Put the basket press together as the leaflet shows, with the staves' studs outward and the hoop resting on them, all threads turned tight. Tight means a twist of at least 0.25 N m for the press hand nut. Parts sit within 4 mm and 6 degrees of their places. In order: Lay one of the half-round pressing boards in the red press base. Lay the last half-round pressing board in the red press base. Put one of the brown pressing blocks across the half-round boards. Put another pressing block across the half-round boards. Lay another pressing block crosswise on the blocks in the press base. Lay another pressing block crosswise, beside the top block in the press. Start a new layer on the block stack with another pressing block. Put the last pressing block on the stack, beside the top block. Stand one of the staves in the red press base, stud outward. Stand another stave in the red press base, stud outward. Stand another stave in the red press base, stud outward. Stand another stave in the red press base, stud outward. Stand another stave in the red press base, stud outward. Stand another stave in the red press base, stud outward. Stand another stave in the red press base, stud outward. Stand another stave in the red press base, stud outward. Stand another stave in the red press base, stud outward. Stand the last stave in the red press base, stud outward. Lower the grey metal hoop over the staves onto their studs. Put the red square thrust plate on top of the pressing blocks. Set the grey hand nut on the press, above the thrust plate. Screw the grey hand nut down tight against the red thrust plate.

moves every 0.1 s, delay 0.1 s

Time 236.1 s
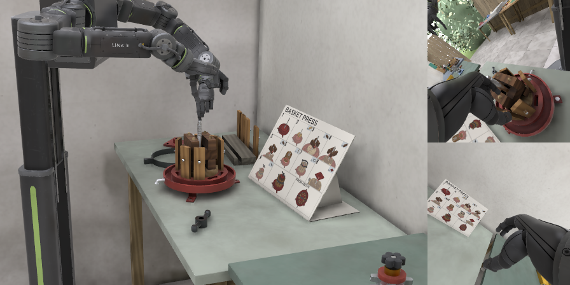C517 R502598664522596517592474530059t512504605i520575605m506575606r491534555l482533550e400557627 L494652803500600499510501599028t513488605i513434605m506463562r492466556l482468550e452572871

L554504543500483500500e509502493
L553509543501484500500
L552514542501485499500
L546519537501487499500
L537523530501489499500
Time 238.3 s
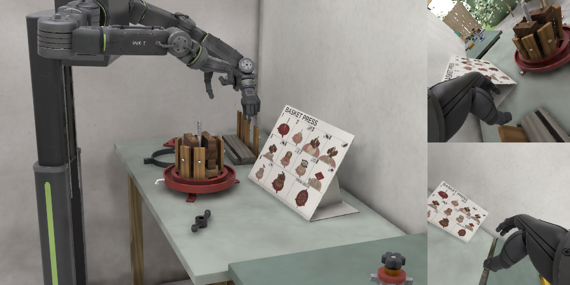C517 R514598677522596517592474530059t512504605i520575605m506575606r491534555l482533550e413557639 L537665841500600500477500597028t513488605i513434605m506463562r492466556l482468550e473583872

B514518500
L493494494
hold
hold
hold
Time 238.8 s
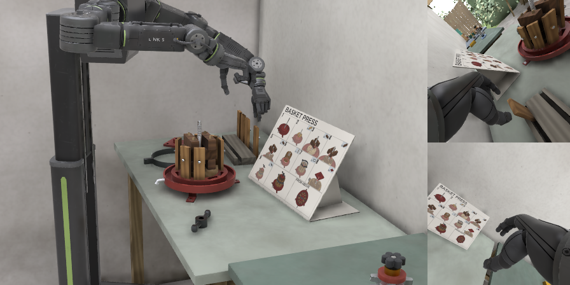C517 R521598685522596517592474530059t512504605i520575605m506575606r491534555l482533550e418557647 L545665849500600500477500597028t513488605i513434605m506463562r492466556l482468550e479582881

hold
hold
hold
hold
hold
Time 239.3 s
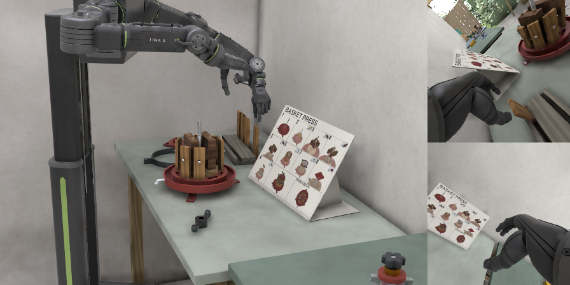C517 R522599685521596517592475530059t512504605i520575605m506575606r491534555l482533550e420557647 L545665849499600500477500597028t513488605i513434605m506463562r492466556l482468550e480583880

hold
hold
hold
hold
L498499501t500502500i500497500
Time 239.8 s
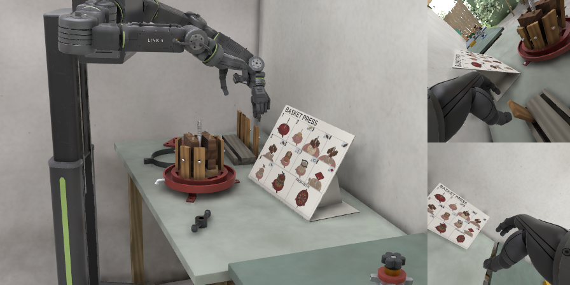C517 R521598684521596517592474530059t512504605i520575605m506575606r491534555l482533550e420557647 L545665849500600500477500597028t513488605i513434605m506463562r492466556l482468550e480583880

L498498502
L498498502i500498500
L499499502
L499500502
hold
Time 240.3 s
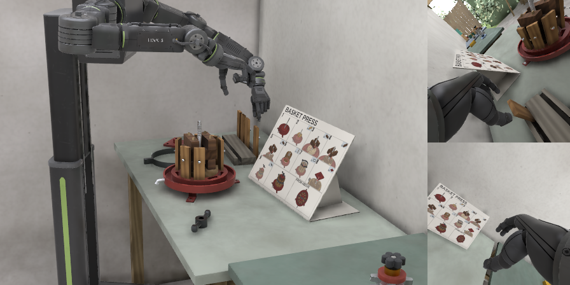C517 R521598684522596517592474530059t512504605i520575605m506575606r491534555l482533550e419557647 L545665849500600500477500597031t512490605i512431605m506463562r492466556l482468550e480582880

L498500501
L498501501500499500500
L498503501
L499505501
L499507501
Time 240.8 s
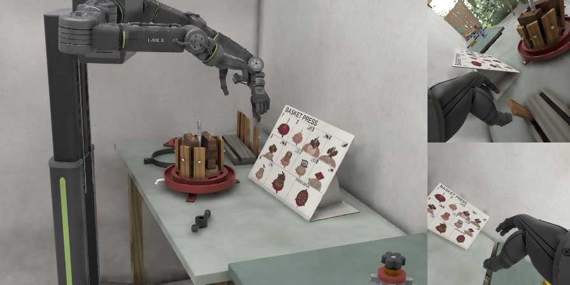C517 R521598685522596517592474530059t512504605i520575605m506575606r491534555l482533550e419557647 L545666850500600500476500597031t512490605i512431605m506463562r492466556l482468550e479583880

L499508501
hold
L499503500
hold
hold
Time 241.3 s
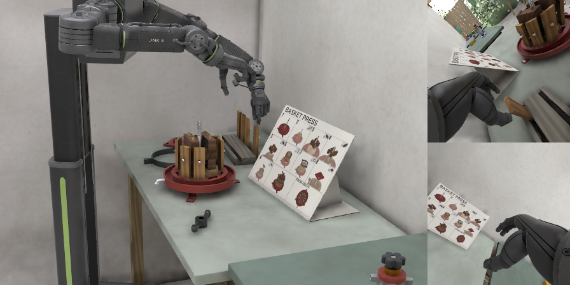C517 R521598685521596517592474530059t512504605i520575605m506575606r491534555l482533550e419557647 L545668850500600500476500597031t512490605i512431605m506463562r492466556l482468550e480584879

L499499500
hold
L499501500
L499504499
L499507498
L500510498
L500512498501500499500
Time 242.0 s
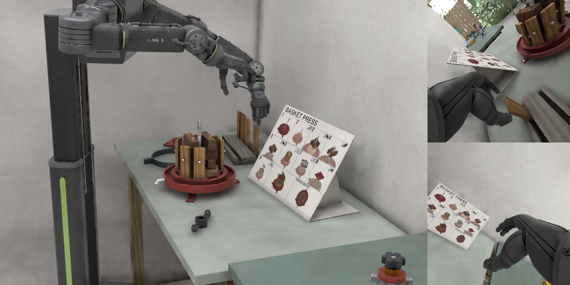C517 R521598685522596517592474530059t512504605i520575605m506575606r491534555l482533550e419557647 L545670850500600500476500597031t512490605i512431605m506463562r492466556l482468550e480585878

L500514500
L499513500
L498511501500500500500
L499507500
L499504500
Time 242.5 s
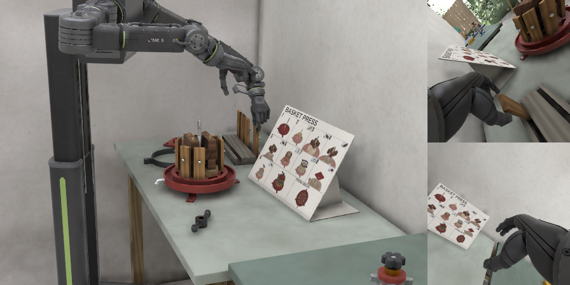C517 R521598685522596517592474530059t512504605i520575605m506575606r491534555l482533550e419557647 L545675849500600500476500597031t512490605i512431605m506463562r492466556l482468550e481589875

hold
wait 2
Lt500497500i500503500
Lt500495500i500505500
Lt500495500i500505500
Lt500495500i500505500
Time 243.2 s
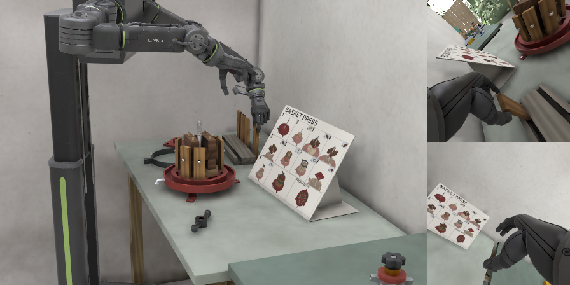C517 R521598685522596517592474530059t512504605i520575605m506575606r491534555l482533550e419557647 L545676849500600500476500597027t513488605i512434605m506463562r492466556l482468550e481590874

Lt500496500i500505500
Lt500501500i500501500
Lt501496499i501505499r500500499
Lt501490498i501509498m500500498r500500497l500499498
L499498500t501487498i501511498m500500497l501500498
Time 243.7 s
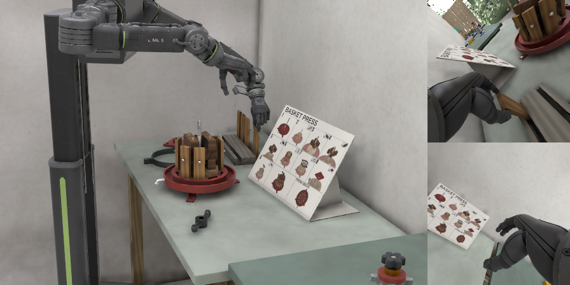C517 R521598685522596517592474530059t512504605i520575605m506575606r491534555l482533550e419557647 L545676849500600500476500597023t513486605i513438605m506463562r492466555l482468550e481590874

L499494500i501511498r500500498l501500498
L499487500t500487498i501512498m500500497r500500498l501500498
L499477500t500488498r500500498
L498467499m500500497r500500498l500500498
L497460495500501500500e496473520
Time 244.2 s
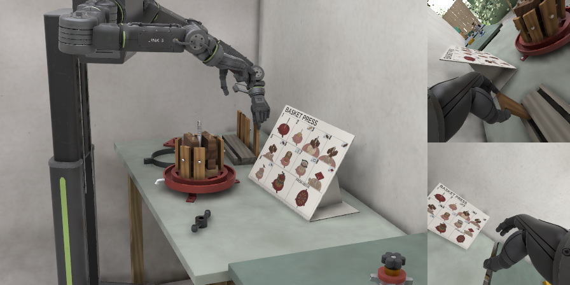C517 R521598685521596517592474530059t512504605i520575605m506575606r491534555l482533550e419557647 L545673849500600500476500597021t513484604i512438605m506463557r492466552l483467546e481588876

L496457487500503500500m500500498r500500498l500500498e498472517
L493458473500505500500m500500498r500500498e499473513
L490460459499507500500e503477507
L488464448499509500500
L486469442499510500500m500499498r500499499l500499499
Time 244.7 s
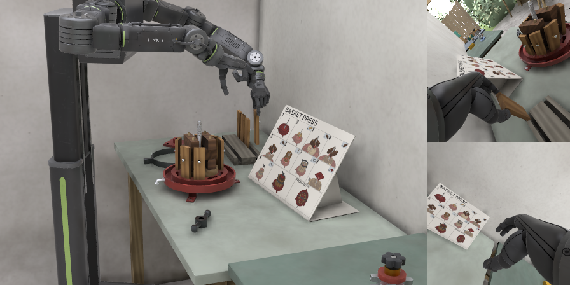C517 R521598685522596517592474530059t512504605i520575605m506575606r491534555l482533550e419557647 L544656842501600501480499598021t513484604i512438605m506463554r492466549l482467544e479577883

L485474438500511501500
L484478436500512501500
L482481436500512500500e521493480
L482484436499512500500r499499499l500499500e522492477
L480487436499512500500
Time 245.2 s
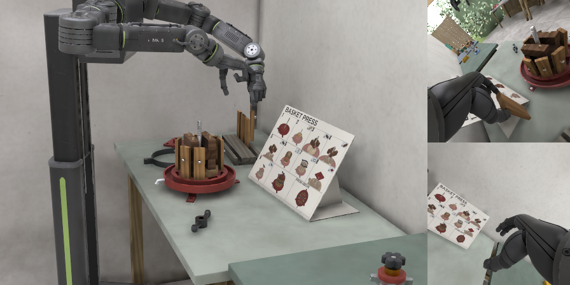C517 R521598684521596517592474530059t512504605i520575605m506575606r491534555l482533550e419557647 L538646817500600501496499600021t513484604i512438605m506462552r492465548l482466543e485572879

L478490435499512500500
L475495436500512500500
L472501438500512500500
L467510442500511500500e518507464
L463519449499511500500e514512466
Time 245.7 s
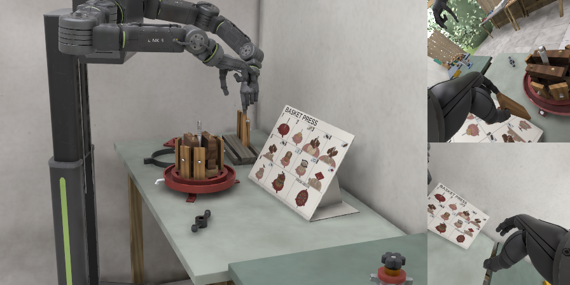C517 R521598684522596517592474530059t512504605i520575605m506575606r491534555l482533550e419557647 L530643790501600501513499599021t513484604i512438605m506462552r491465547l482465543e494571868

L460529461499510500500e509517471
L459537475499509500500e503522479
L464537488499507500500e499520488
L472531497
L484520501500502500500
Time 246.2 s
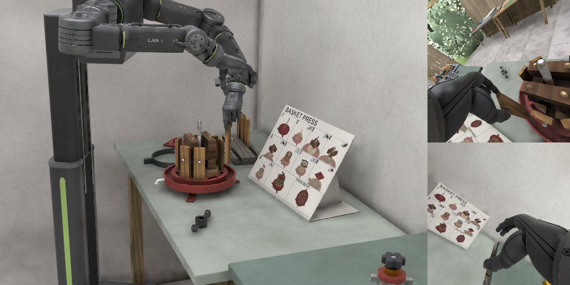C517 R521599684521596517592474530059t512504605i520575605m506575606r491534555l482533550e419557647 L516653774500600501526499597021t513484604i512438605m506462552r491465547l482465543e497578857

L492511502500501500500
L497506502
L499505501
L499504501
hold
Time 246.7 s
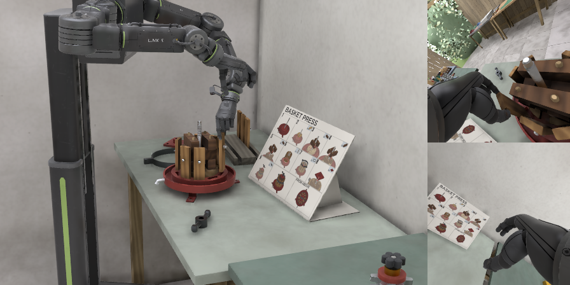C517 R521598684522596517592474530059t512504605i520575605m506575606r491534555l482533550e419557647 L511661774500600500529500596021t513484604i512438605m506462552r491465547l482465543e497581856

hold
hold
hold
hold
L499499502
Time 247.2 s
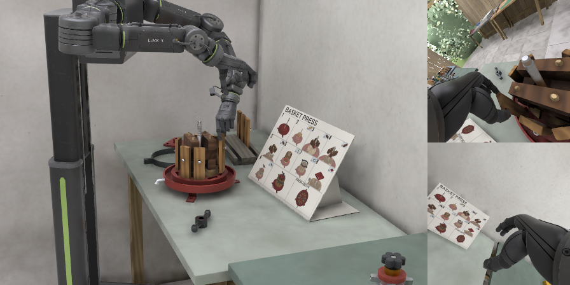C517 R521598684522596517592474530059t512504605i520575605m506575606r491534555l482533550e419557647 L511661774500600500529500596021t513484604i512438605m506462552r491465547l482465543e496581856

hold
hold
hold
hold
L498501502
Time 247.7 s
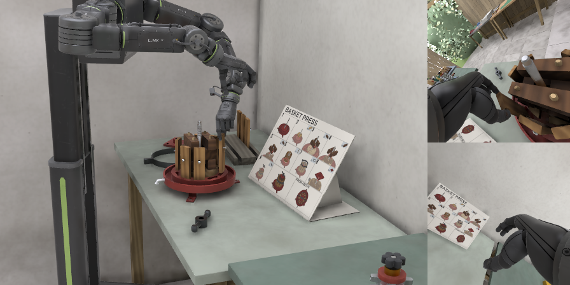C517 R521598684522596517592474530059t512504605i520575605m506575606r491534555l482533550e419557647 L511661774500600500529500596021t513484604i512438605m506462552r491465547l482465543e496581856

L498502503499501501500
L498503504
L498504504499502501500
L498505503499501501500
L498505502
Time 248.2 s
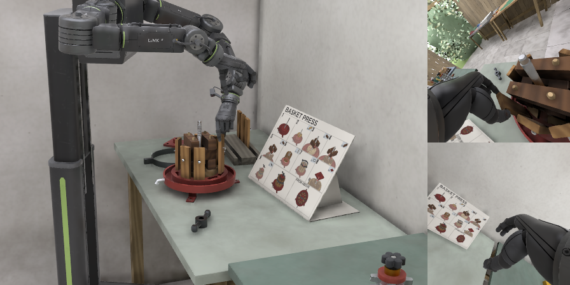C517 R521599684522596517592474530059t512504605i520575605m506575606r491534555l482533550e419557647 L510662775499600500530501596021t513484604i512438605m506462552r491465547l482465543e496583857

L499505501
L499505501
L499506501
L499506501
L499506501
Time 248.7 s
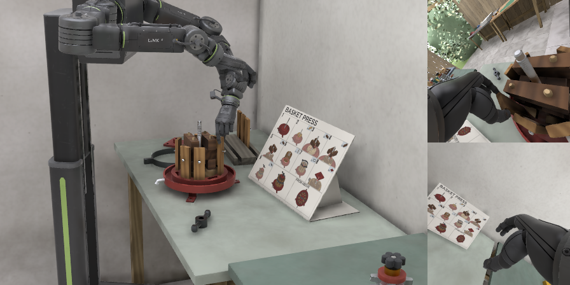C517 R521599684522596517592474530059t512504605i520575605m506575606r491534555l482533550e419557647 L510665775498600499530501595021t513484604i512438605m506462552r491465547l482465543e495585856

L499506501
L499505501
L499505501
L499505501
L499506501
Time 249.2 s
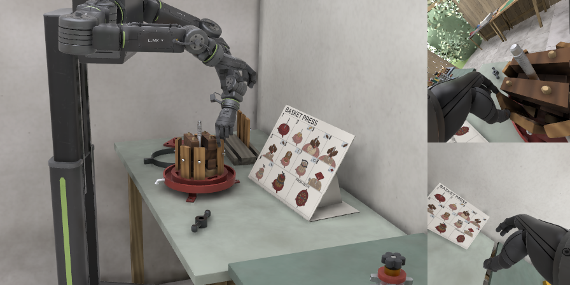C517 R521598684522596517592474530059t512504605i520575605m506575606r491534555l482533550e419557647 L510667775498600499530502595021t513484604i512438605m506462552r491465547l482465543e495587855

hold
Lt499488498r500499499
hold
hold
Lt500494499i501506499
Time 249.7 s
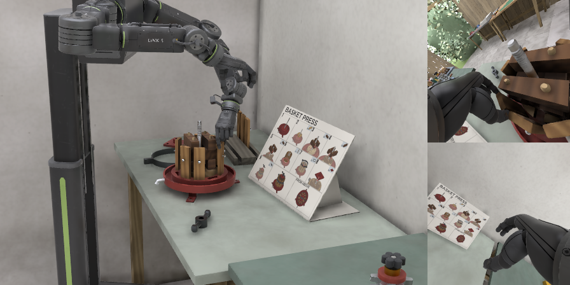C517 R521598684522596517592474530059t512504605i520575605m506575606r491534555l482533550e419557647 L510669775499600499530501595021t511484604i512438605m506462552r491464547l482465543e494588855

Lt501500500i501500500
Lt501501500i500499500r500501500
Lt501502500i500499500
Lt500502500i500498500
Lt500503500i500497500
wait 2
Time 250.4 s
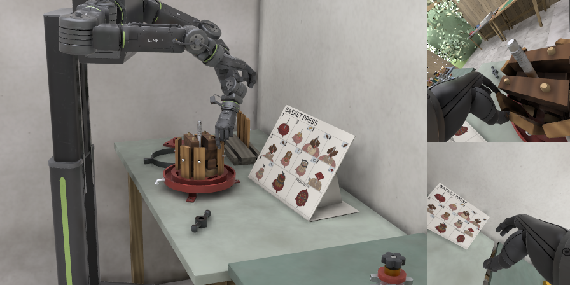C517 R521599684522596517592474530059t512504605i520575605m506575606r491534555l482533550e419557647 L510669775499600499530501595026t512487604i512435605m506462552r491465547l482465543e494588855

L499496501
L499491501
L499484502
L500477503m500501502r500500501l500500501
L502472511500499499500m500501505r500500503l500501503e502480515
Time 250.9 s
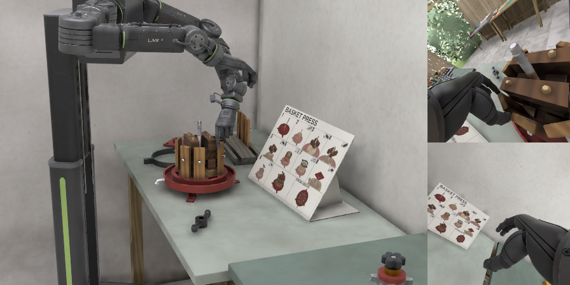C517 R521599684522596517592474530059t512504605i520575605m506575606r491534555l482533550e419557647 L510667775499600499530501595028t512488604i512433605m506462552r491465547l482465543e494586856

L505469522500497499500r500502504e499476523
L508469537499495498500m500500505r500501505l501501504
L512471551499493498500m500500505
L515475561499492497500r500499503l500501503
L517479566500491497500m500500503r500500502l500501502e471482548
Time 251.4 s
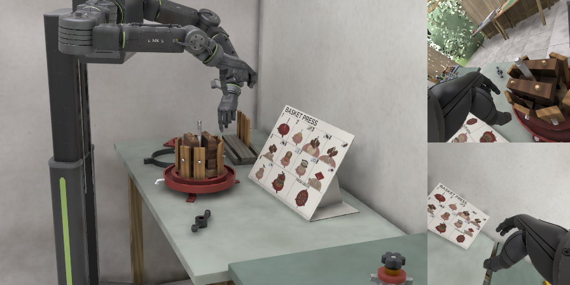C517 R521599684521596517592474530059t512504605i520575605m506575606r491534555l482533550e419557647 L513655785501600498526501597028t512488604i512433605m506463559r492466553l482467548e492577867

L517483568500491496500l500500501e469484544
L518486569500490496500e467486540
L518489569500490496500r500500501l500500501e466488536
L517492570500489496500e467490531
L517494570500489496500
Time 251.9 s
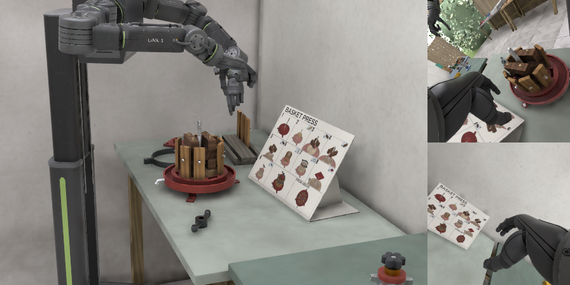C517 R521598684522596517592474530059t512504605i520575605m506575606r491534555l482533550e419557647 L520648813506600498512501599028t512488604i512433605m506463562r492466555l482467550e479571885

L518496570500489496500
L518498570501489496500
L518500570501489495500
L518504570501489495500
L518507570501489495500
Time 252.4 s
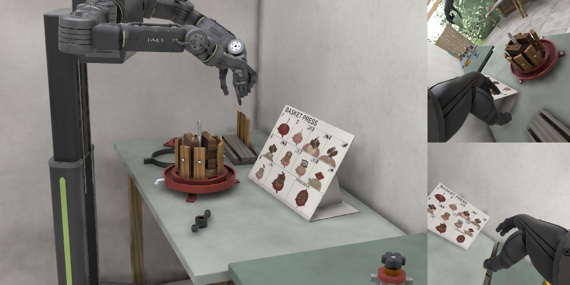C517 R521598685522596517592474530059t512504605i520575605m506575606r491534555l482533550e420557647 L528646841512599500497501600028t512488604i512433605m506463562r492466556l482467550e466569895

L517513568501490496500e493503503
L516520566501491496500e501507498
L514528558501492497500
L512535548502493497500
L508538534502494497500
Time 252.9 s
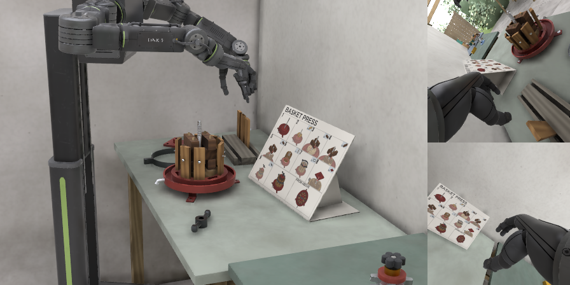C517 R521598685522596517592474530059t512504605i520575605m506575606r491534555l482533550e420557647 L535652869518598502483501599028t512488604i512433605m506463562r492466556l482467550e464571896

L505537520502495498500
L502531509
L500523503501498499500
L499514500
hold
